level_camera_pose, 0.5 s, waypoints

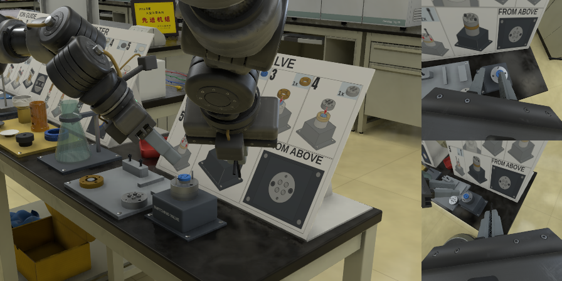R 37 245 675, 11 70 70, 99 0 -15, 3. L -69 302 836, 64 74 21, 32 0 -95, 31. Base. Camera 423, 0 32 95, 100 0 0
R509561419511570570599500485003 L483575459564574521532500405031 B500500500

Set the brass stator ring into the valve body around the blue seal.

R509561419511571570599500485000 L459580476566575508512500401055
